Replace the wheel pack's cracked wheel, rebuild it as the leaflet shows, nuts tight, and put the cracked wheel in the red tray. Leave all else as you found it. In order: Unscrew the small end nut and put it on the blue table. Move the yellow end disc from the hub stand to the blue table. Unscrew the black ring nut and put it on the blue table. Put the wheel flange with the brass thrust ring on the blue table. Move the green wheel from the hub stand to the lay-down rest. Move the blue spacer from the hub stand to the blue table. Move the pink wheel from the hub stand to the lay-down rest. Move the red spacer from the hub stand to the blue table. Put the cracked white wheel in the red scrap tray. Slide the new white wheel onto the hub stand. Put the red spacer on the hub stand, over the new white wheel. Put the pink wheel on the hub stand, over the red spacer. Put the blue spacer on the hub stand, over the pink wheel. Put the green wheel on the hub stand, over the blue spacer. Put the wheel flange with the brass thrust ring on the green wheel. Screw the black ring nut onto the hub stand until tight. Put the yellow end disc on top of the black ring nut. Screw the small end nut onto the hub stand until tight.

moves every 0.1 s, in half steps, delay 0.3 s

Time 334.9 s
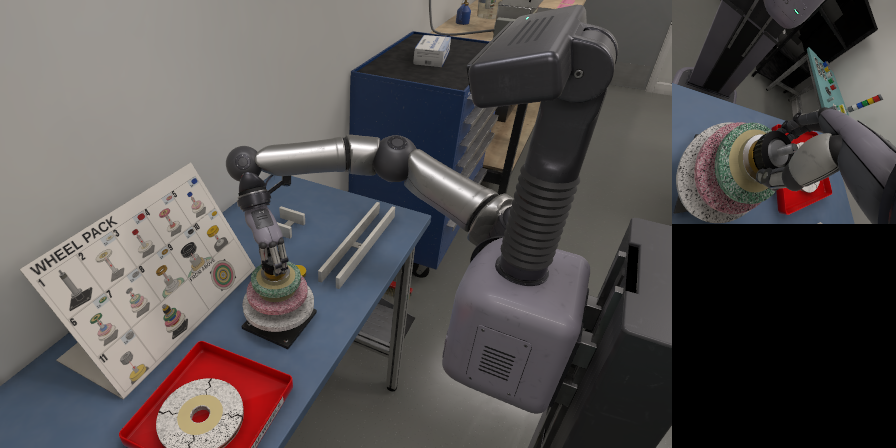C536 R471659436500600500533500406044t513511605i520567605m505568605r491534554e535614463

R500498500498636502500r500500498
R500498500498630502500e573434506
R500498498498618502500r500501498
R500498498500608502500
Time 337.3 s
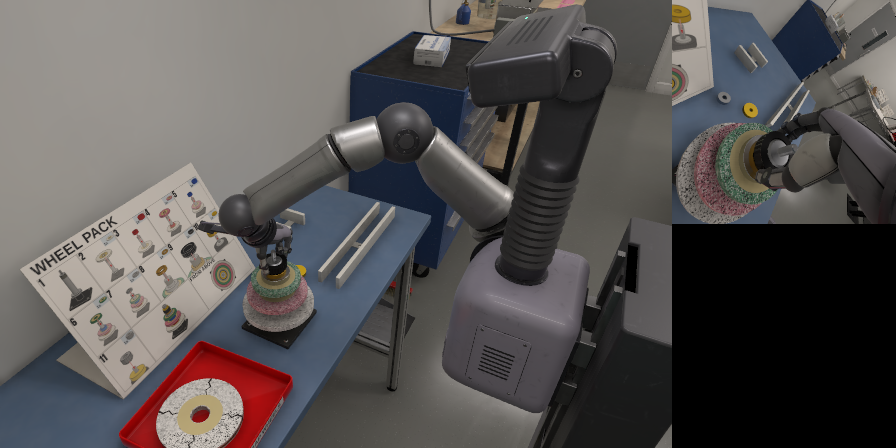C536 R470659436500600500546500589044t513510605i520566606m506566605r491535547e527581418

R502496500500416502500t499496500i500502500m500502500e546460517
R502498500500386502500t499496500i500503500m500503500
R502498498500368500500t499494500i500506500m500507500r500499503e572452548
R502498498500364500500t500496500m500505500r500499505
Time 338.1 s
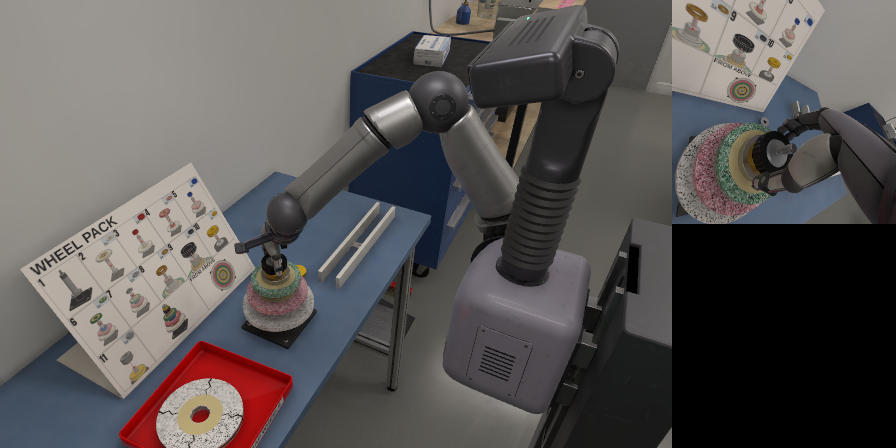C536 R470659436500600500447500585059t513503605i520574606m505575606r491534551e544570429

R500500498498396500500e548568638
R498500500498402500500
R498500502500404500500
R500498502500404502500
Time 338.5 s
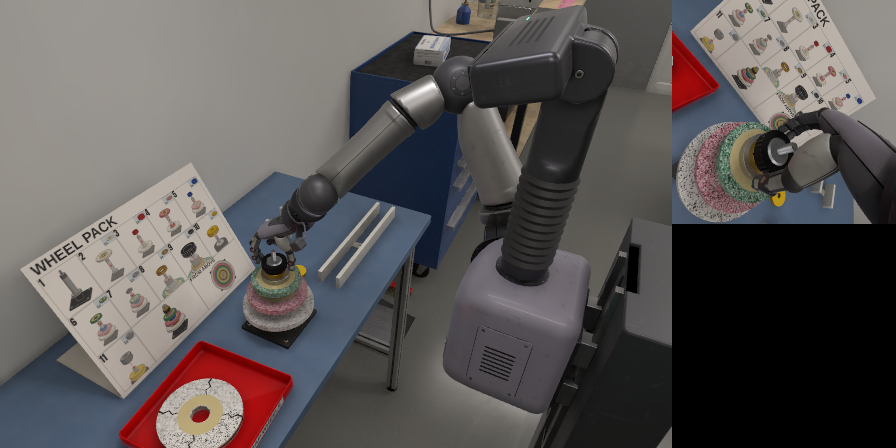C536 R471659435501600500403501523059t513503605i520575606m505575606r491534555e554575450

R500498500500400502500
R500498500500396500500
R500500500500384500500
R500500498500372500500
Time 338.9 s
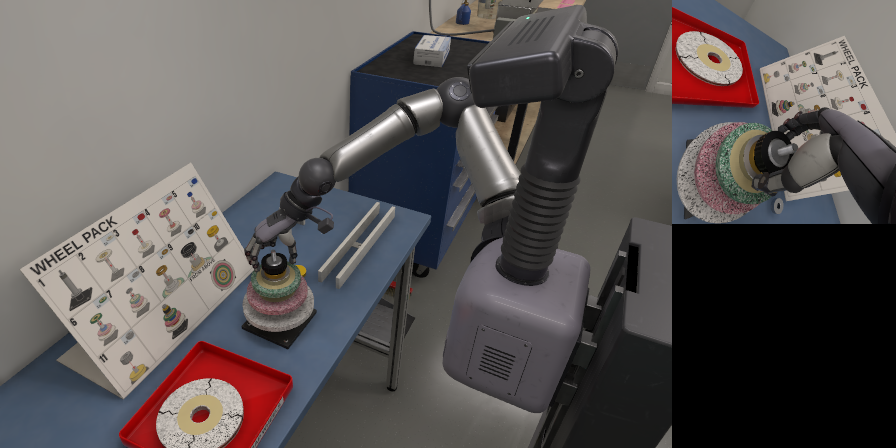C536 R471659435501600500407501464059t513503605i520575606m505575606r491533555e558596470

R500500496498364502500e415562479
R500498496498362502500
R502498496500360500500
R502498496500364500500
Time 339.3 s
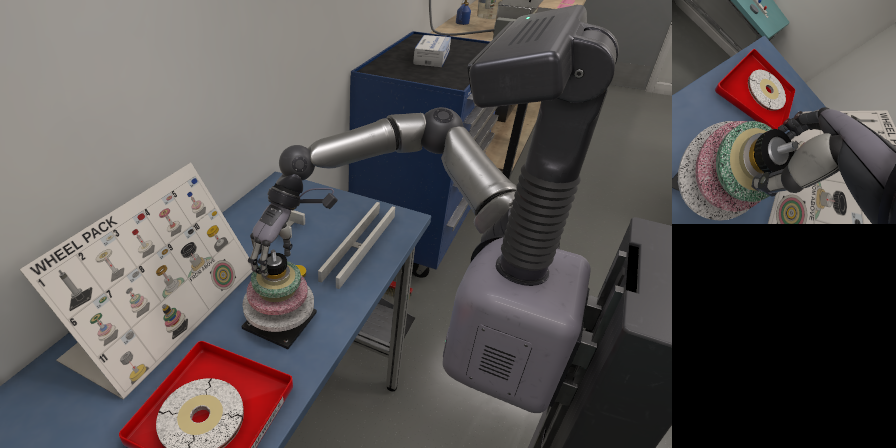C536 R471659436501600501455501411059t513503605i520575606m505575606r491533555e548610471

R501498494500400500500
R502498496502448500500
R502498498504482500500
hold
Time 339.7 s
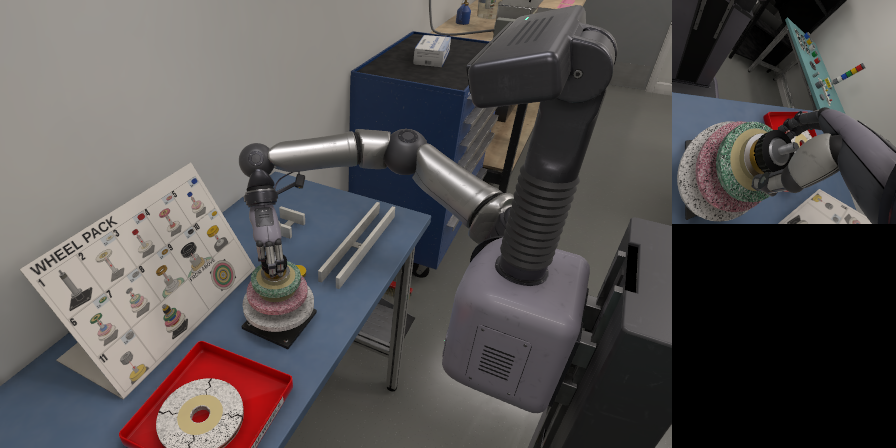C536 R470659436500600499538499407059t513503605i520575606m505575606r491533555e531614460

hold
R500498498500502500500t500501500i500498500m500498500
Rt500510500i500490500m500489500
R500500498500504500500t500511500i500489500
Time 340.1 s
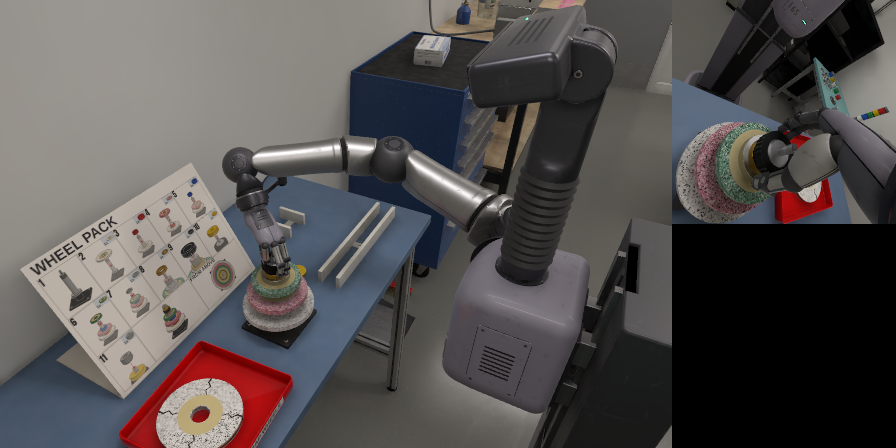C536 R471659436500600500551500414059t513503605i520575606m505575606r491533555e529614458

R500500496502508502500i500496500m500495500
R500500498502516502500t500502500i499499500m500498499
R500500498500530500500t501512499i499495499m500493498r500501498e523502522
R500500498500568500500t502522496i498489498m499488496r500500497
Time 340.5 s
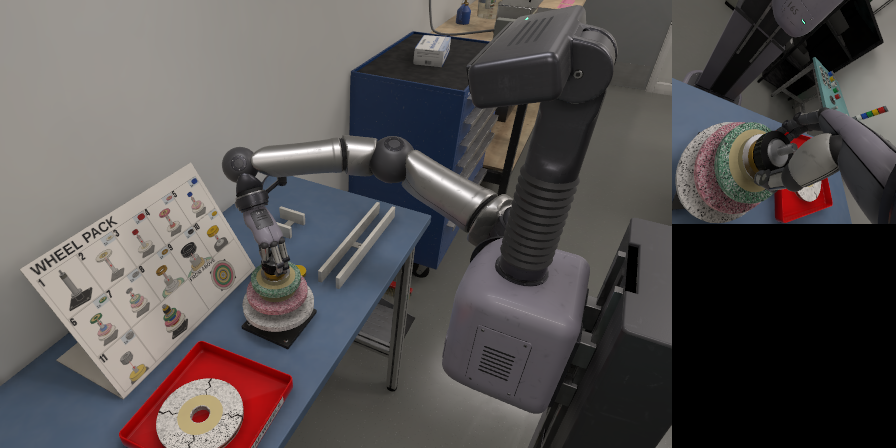C536 R470659435500600500549500413047t513509605i521568606m506569606r491533555e529614458

R502500500500606500500t503524495i499488498m499487497
R504498500500632500500t503526494i498486498m499486497r500500498e602478567
R504498500500640500500i499485498m500486497r500500498
R502498498498638500500r500500498
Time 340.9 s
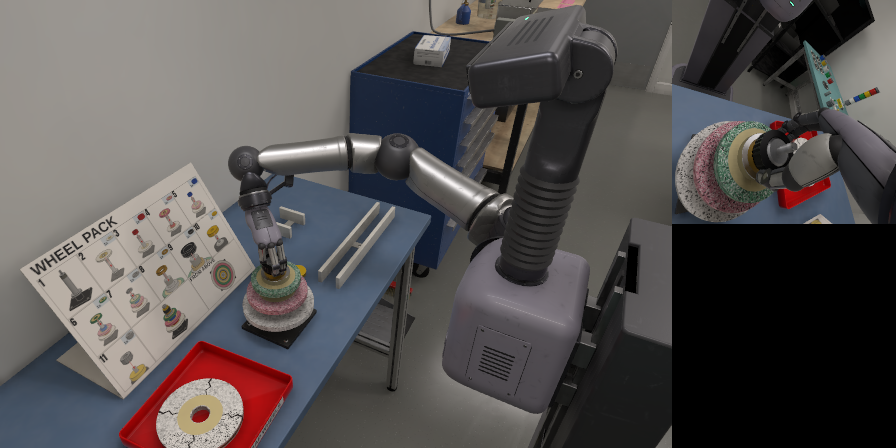C536 R470660435500600501523501403044t512511605i520568605m505567605r491534553e537613465

R502498498498632502500r500500498e580440515
R502498496498622502500
R501498494500610502500i498485498r500501498
R501498494500604500500
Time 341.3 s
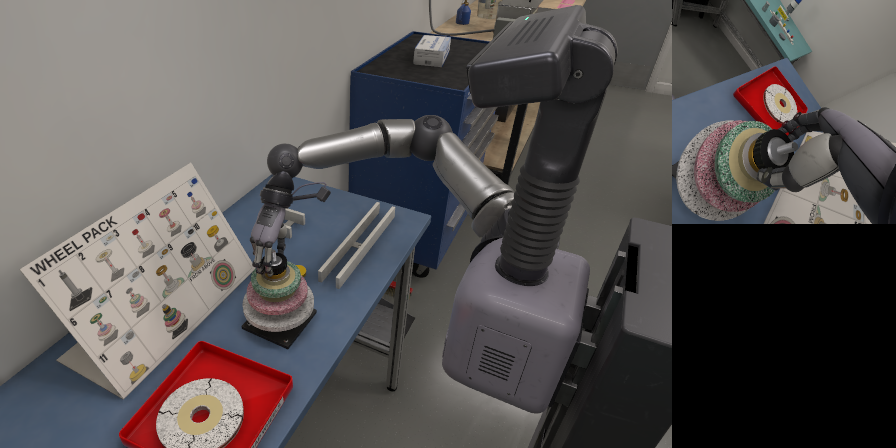C536 R470660436501600501441502419043t512511604i521568605m505567605r491534551e554605472

R501498494500600500500
R502498496500600500500t505527494i498487498r500501498
R502498498502602500500
R502498498502612500500
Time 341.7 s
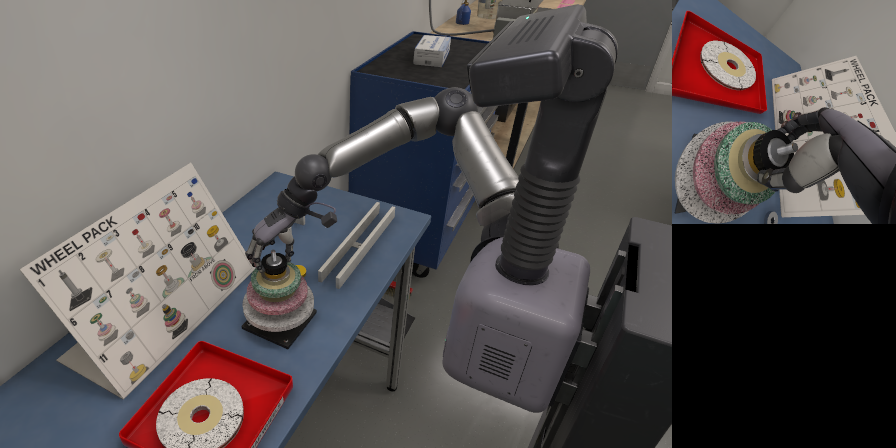C536 R470660435501600500403501476043t510510604i520566605m505566605r491535549e557585462

R502498498502626500500
R502498498502636502500t507527495r500501500
R502498498504640500500
R500498498504642500500e431532423
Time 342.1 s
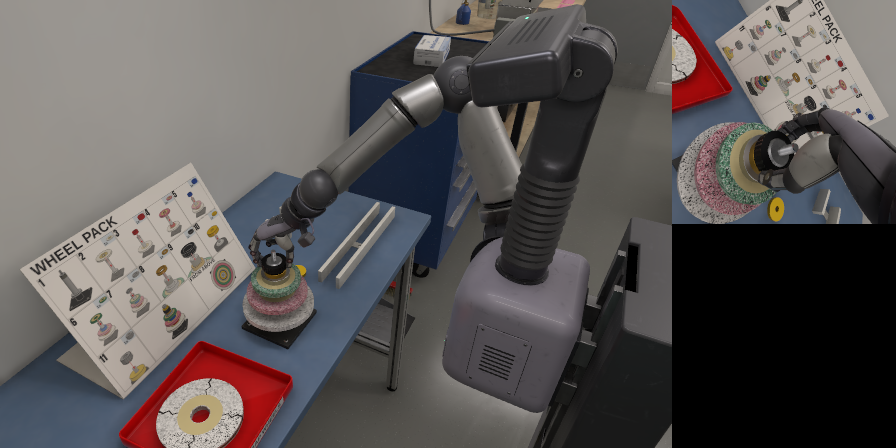C536 R470660435501600499409502541043t510511604i520567605m505567605r491536547e549568432

R500498496502642498500e425548462
R500498496500642500500e423560495
R500498496500634500500e428564508
R500498496502592498500
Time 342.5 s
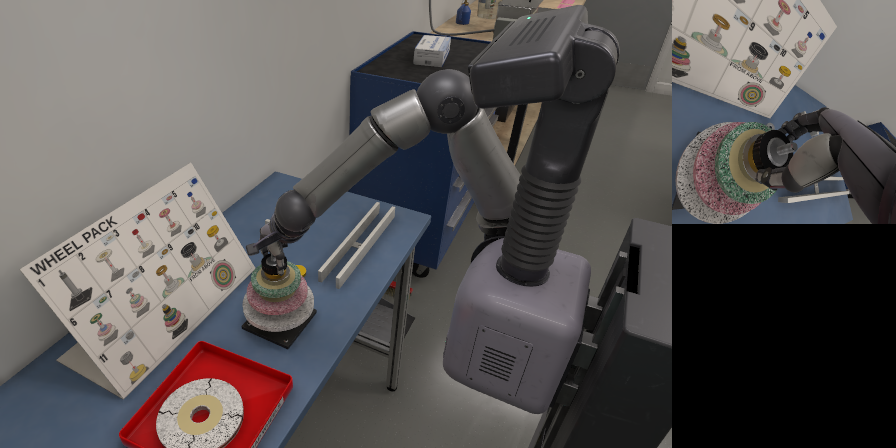C536 R471660436500600499473501596044t513510605i520567605m505566605r491536547e537572417

R498498496502546498500
hold
hold
hold
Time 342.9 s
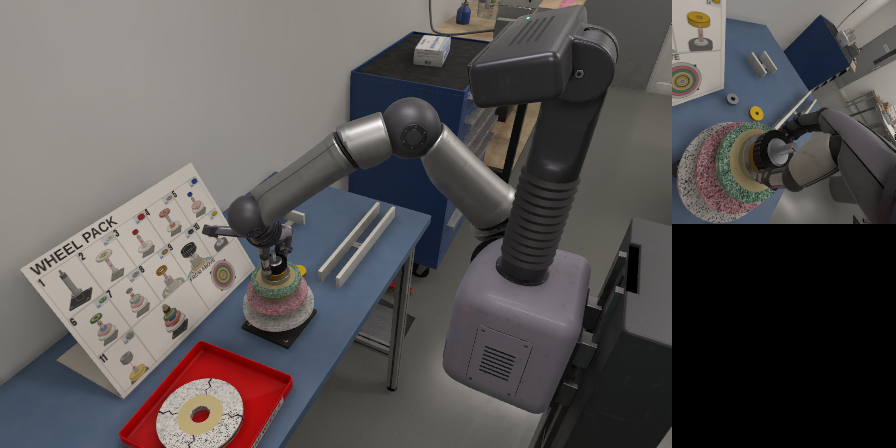C536 R471660436499600499543501590043t512510605i520567605m505566605r491536547e528581417

R498498498500496500500t502514498i499493499m500493499
R498498498500490500500t499500500i500499500m500499500
R498498498500472500500t500498500i500501500m500501500e513488507
R498498498502448500500t500497500i500503500m500503500
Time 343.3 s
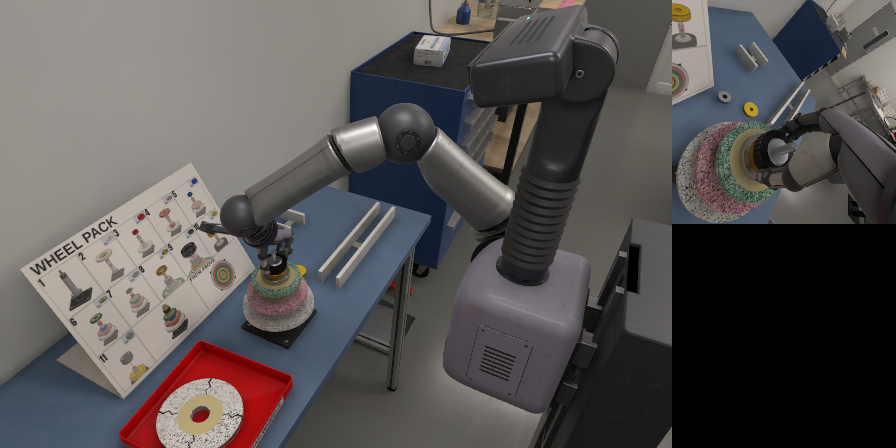C536 R471660435499600499545501589044t513510605i520567605m505566605r491536547e527581417

R498498498502414500500t500497500i500504500m500504500
R500498498500386500500t500493500i500507500m500507500r500499502e559452528
R502498498500370498500t500495500i500505500m501505500r500498505
R504498498500364500500t500498500i500502500r500498506e572462564
